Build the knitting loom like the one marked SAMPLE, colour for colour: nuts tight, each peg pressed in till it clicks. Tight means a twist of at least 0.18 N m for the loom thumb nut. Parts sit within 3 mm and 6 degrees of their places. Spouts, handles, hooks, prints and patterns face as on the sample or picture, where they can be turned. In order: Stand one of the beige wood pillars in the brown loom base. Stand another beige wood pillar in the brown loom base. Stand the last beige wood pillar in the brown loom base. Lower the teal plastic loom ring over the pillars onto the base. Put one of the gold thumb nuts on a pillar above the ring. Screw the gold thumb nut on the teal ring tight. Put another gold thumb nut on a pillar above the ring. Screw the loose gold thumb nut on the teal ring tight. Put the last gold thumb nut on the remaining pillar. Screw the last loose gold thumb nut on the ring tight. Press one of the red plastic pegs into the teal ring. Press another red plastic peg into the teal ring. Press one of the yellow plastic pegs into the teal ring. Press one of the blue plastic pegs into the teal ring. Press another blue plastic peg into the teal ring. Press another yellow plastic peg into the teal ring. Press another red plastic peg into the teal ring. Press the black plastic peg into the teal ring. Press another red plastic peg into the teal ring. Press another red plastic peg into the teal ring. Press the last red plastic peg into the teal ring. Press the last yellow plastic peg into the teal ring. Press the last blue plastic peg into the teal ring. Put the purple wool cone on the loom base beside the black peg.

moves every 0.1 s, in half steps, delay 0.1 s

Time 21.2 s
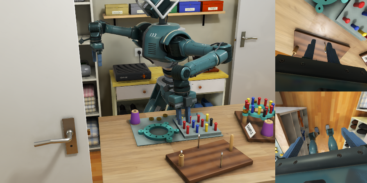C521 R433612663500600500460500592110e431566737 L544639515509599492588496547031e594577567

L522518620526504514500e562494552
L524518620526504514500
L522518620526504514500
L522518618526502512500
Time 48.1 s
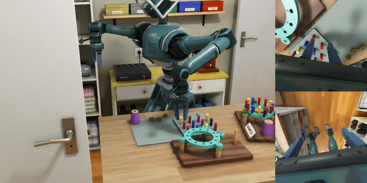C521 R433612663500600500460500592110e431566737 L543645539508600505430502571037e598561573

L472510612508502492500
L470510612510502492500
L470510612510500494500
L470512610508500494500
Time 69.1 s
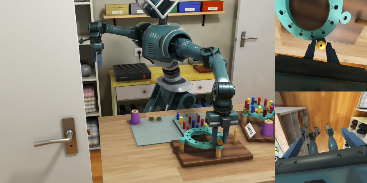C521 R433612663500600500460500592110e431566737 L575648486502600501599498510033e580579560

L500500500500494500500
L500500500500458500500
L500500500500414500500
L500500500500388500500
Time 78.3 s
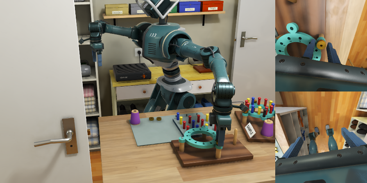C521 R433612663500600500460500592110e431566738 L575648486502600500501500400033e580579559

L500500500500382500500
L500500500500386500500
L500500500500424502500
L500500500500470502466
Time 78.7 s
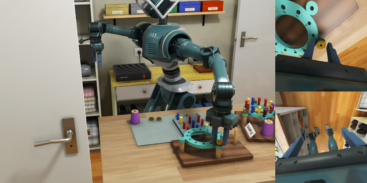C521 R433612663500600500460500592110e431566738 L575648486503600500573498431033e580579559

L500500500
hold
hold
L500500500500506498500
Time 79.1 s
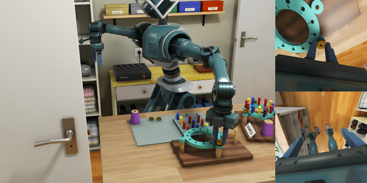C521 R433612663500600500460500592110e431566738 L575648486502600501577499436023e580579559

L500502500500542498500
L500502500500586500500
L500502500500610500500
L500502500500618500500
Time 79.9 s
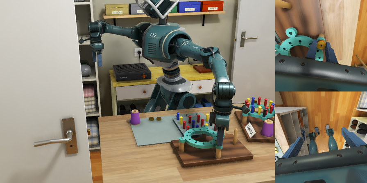C521 R433612663500600500460500592110e431566738 L575648486502600501464501407023e579579559

L500502502500618500500
L500504502500618500500
L500504502500618500500
L500504502500618500500
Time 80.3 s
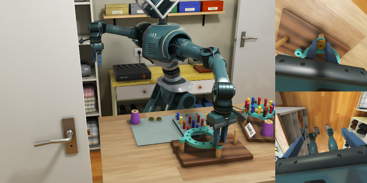C521 R433612663500600500460500592110e431566738 L575648486502600501406502465023e579580559

L500504502500616500500
L502504504500618500500
L502504504500618498500
L502504502500618498500
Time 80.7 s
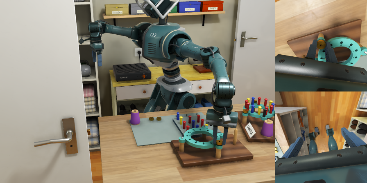C521 R433612663500600500460500592110e431566738 L575648486502600500411501546023e580579559

L502504502502618498500
L502504502502618498500
L502504502500618498500
L502504502500618498500
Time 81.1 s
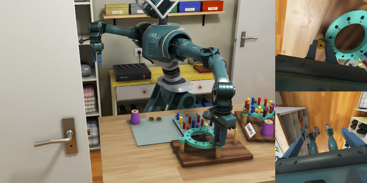C521 R433612663500600500460500592110e431566738 L575648486502600501476500597023e579580559

L504504502500618498500
L502504502500618498500
L502504502500618498500
L502504500500616498500
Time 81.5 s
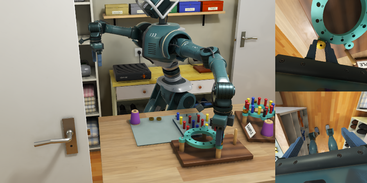C521 R433612663500600500460500592110e431566738 L575648486502600501556498583023e580579559

L502504500500618500500
L502504500500612500500
L502504500500574500500
L502504500500530500500
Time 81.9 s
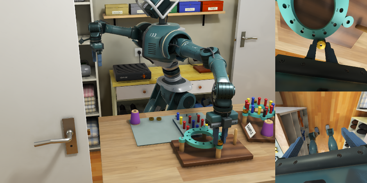C521 R433612663500600500460500592110e431566738 L575648486502600501598498517023e579580559

hold
hold
L500500500500500500500
hold
hold
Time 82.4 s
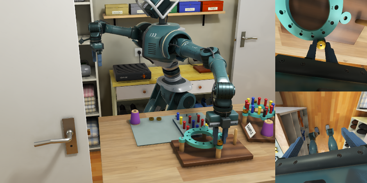C521 R433612663500600500460500592110e431566738 L575648486502600501599498511023e580580559

hold
L500500500500500500510
hold
hold
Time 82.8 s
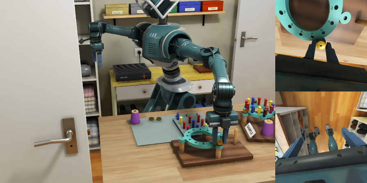C521 R433612663500600500460500592110e431566738 L575648486502600501599498510032e580580559

hold
L500500500500498500500
L502500500500466500500
L502502500500420500500
L502502500500390500500
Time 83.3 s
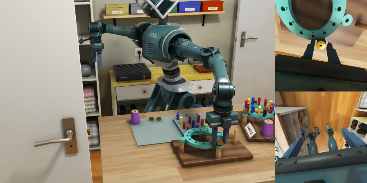C521 R433612663500600500460500592110e431566738 L575648486502600501596498527033e580580559

L500500500500384500500
L500498500500382500500
L498500500500382500500
L498500500500382500500
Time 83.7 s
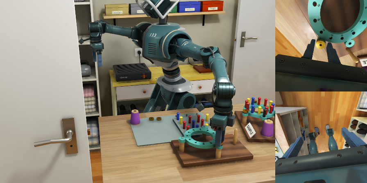C521 R433612663500600500460500592110e431566738 L575648486502600501545498589033e580579559

L500500500500382500500
L500498500500382500500
L500500500500382500500
L500500500500384500500
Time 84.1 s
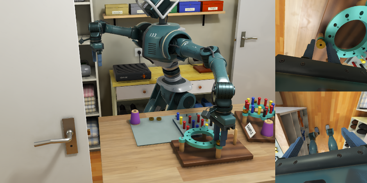C521 R433612663500600500460500592110e431566738 L575648486502600501463500593033e580579559

L500500498500382500500
L500500498500380500500
L500502500500382500500
L500500500500384500500
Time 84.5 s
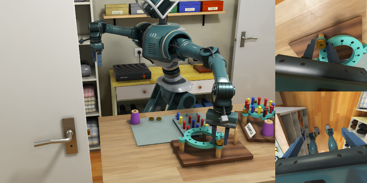C521 R433612663500600500460500592110e431566738 L575648486502600501410502543033e579579559

L500498500500382500500
L500500500500382500500
L500500500500382500500
L500500500500382500500
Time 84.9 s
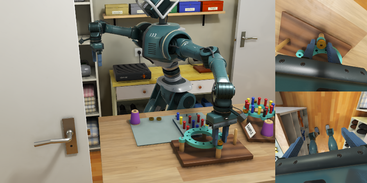C521 R433612663500600500460500592110e431566738 L575648486502600501412502452033e579579559

L500500500500382500500
L500500500500384500500
L500500500500382500500
L500500500500380500500
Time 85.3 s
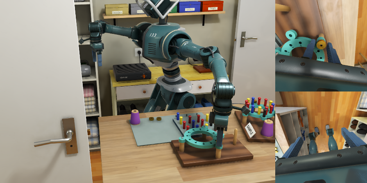C521 R433612663500600500460500592110e431566738 L575648486502600501478501403033e579579559

L500500502500382500500
L500500502500382500500
L500500500500386500500
L500500498500416500500
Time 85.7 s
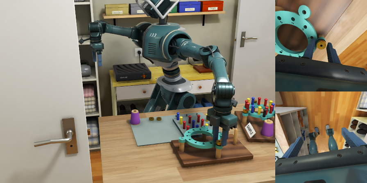C521 R433612663500600500460500592110e431566738 L575648486503600501549499413033e579578559

L500500500500460500466
hold
hold
hold
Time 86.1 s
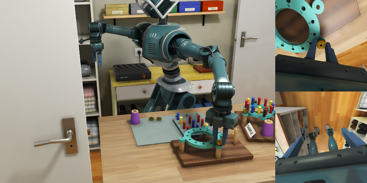C521 R433612663500600500460500592110e431566738 L575648486503600501578498437024e579578559

hold
L500502500500532500500
L500502500500576500500
L500504500500606500500
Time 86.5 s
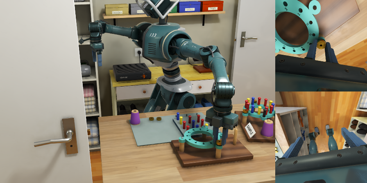C521 R433612663500600500460500592110e431566738 L575648486503600500567499426023e579578559

L500506500500614500500
L500506500500614500500
L500508500500614500500
L500508502500614500500
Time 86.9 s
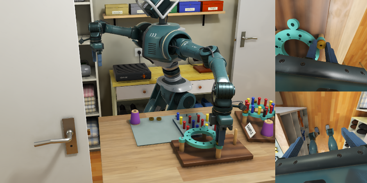C521 R433612663500600500460500592110e431566738 L575648486502600500493501400023e579578559

L500508502500614500500
L500508502502616500500
L500508502502612498500
L500508502500584498500
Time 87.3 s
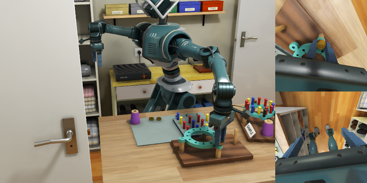C521 R433612663500600500460500592110e431566738 L575648486502600500423502437023e579579559

hold
L500508502502510500500
hold
hold
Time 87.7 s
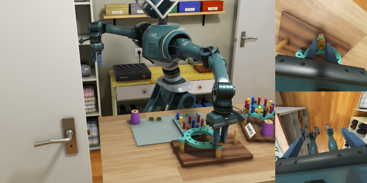C521 R433612663500600500460500592110e431566738 L575648486502600500408502460023e579579559

L500510502502530500500
L500510502502560498500
L502512502502576498500
L502512502500572500500
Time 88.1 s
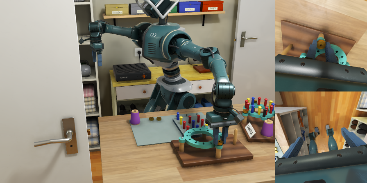C521 R433612663500600500460500592110e431566738 L575648486502600500401502486023e579580559

L502512502500548500500
hold
hold
hold
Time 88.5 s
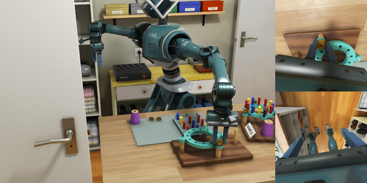C521 R433612663500600500460500592110e431566738 L575648486502600500401502515023e579579559

L502512502502530498500
L502512502502562498500
L502512502502576498500
L502512502502572498500
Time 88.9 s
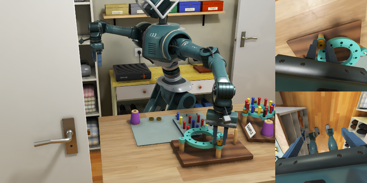C521 R433612663500600500460500592110e431566738 L575648486502600500409501542023e579580559

L502512502502546498500
hold
hold
L502512502500500498500
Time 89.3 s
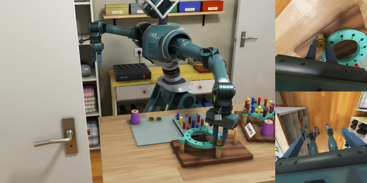C521 R433612663500600500460500592110e431566738 L575648486501600500424501565023e579580559

hold
hold
hold
L502512502502530498500
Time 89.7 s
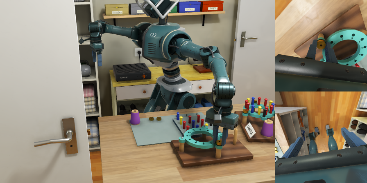C521 R433612663500600500460500592110e431566738 L575648486501600500424501565023e579579559

L502514502502560498500
L502514502502576498500
L502514502500572498500
L502514502500548498500
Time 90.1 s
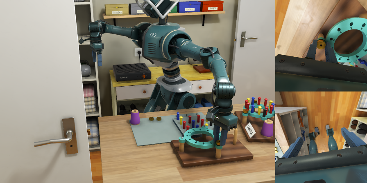C521 R433612663500600500460500592110e431566738 L575648486501600500456500590023e579580559

hold
hold
hold
L502512502502530498500
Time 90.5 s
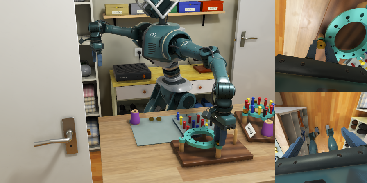C521 R433612663500600500460500592110e431566738 L575648486501600500470500595023e579579559

L502512502502562498500
L504512502502576498500
L504512502500572498500
L504512502500546498500
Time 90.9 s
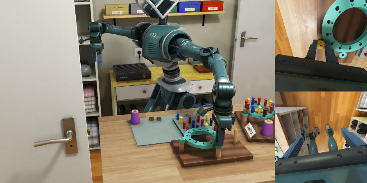C521 R433612663500600500460500592110e431566738 L575648486501600500511499599023e579580559

hold
hold
hold
L502512500502532498500
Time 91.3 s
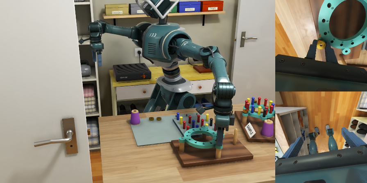C521 R433612663500600500460500592110e431566738 L575648486501600500525500597023e579579559

L502512500502562498500
L504512500500576498500
L504512502500572498500
L504512500500546498500
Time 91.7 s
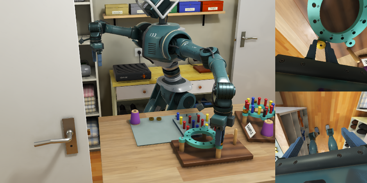C521 R433612663500600500460500592110e431566738 L575648486501600501562499579023e579580559

L502512500500518498500
hold
hold
L502508500
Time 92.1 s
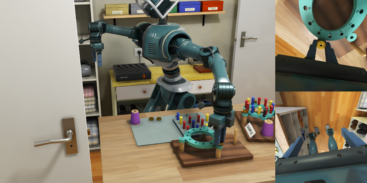C521 R433612663500600500460500592110e431566738 L575648486501600500573499569023e579579559

L502506500502500498510
L502504500
hold
hold
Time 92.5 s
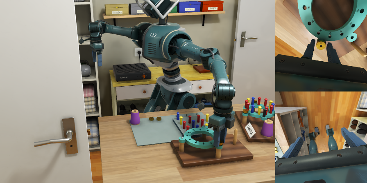C521 R433612663500600500460500592110e431566738 L575649486502600501573498569033e579580559

L502500500498490500500
L502500500498452500500
L500500500500410500500
L498500500500386500500
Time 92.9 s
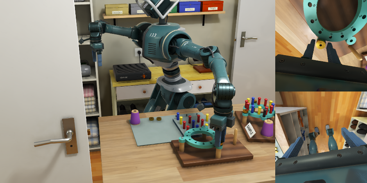C521 R433612663500600500460500592110e431566738 L575649486502600500563498578033e579579559

L500502500500380500500
L500498500500380500500
L500498500500380500500
L500500500500380500500
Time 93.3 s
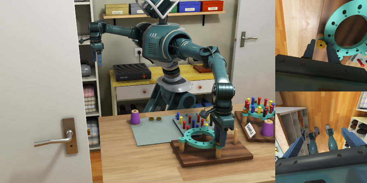C521 R433612663500600500460500592110e431566738 L575648486502600501475500597033e579579559

L500502500500380500500
L500500500500380500500
L500500500500380500500
L500500500500380500500
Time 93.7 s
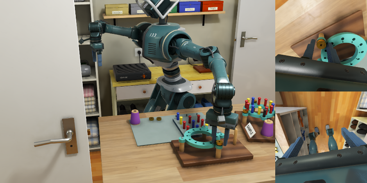C521 R433612663500600500460500592110e431566738 L575648486502600501410502544033e579579559

L500500500500380500500
L500500500500380500500e504504502
L500500500500382500500
L498500500500380500500
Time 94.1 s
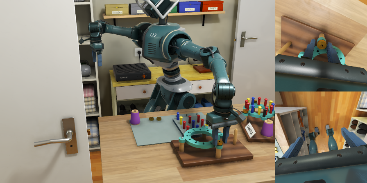C521 R433612663500600500460500592110e431566738 L575648486502600501408502461033e579579559

L500500500500380500500
L500500500500380500500
L500500500500380500500
L500500500500380500500
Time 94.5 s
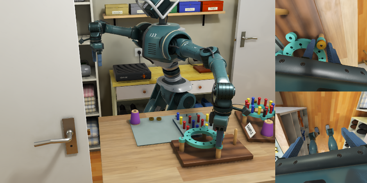C521 R433612663500600500460500592110e431566738 L575648486502600501470501405033e579579559

L500500500500382500500
L500500500500380500500
L500500500500390500500
L500500500500428500500
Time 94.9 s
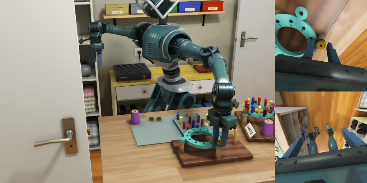C521 R433612663500600500460500592110e431566738 L575648486502600501552499415033e579579559

L500500500500472500466
hold
hold
hold
